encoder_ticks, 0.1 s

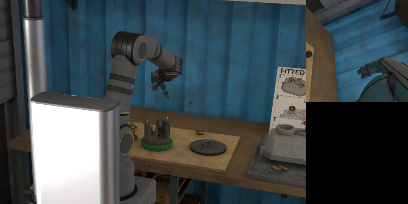R joints 17 12 7 106 78 35 -123, 578 21 210, 50 2 -87, 59 73 35, 81, tips 13 -10 103, 18 89 104, 3 90 105. Torso joints 535. Base. Camera -1179 -529 760, 90 30 -31, 32 -95 2
2237,2181,2125,3257,2930,2450,653,81,13,-10,103,18,89,104,3,90,105,535,0,0,2048

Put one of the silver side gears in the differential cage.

2221,2203,2113,3211,2841,2460,758,81,13,-7,104,18,86,105,3,87,105,535,0,0,2048
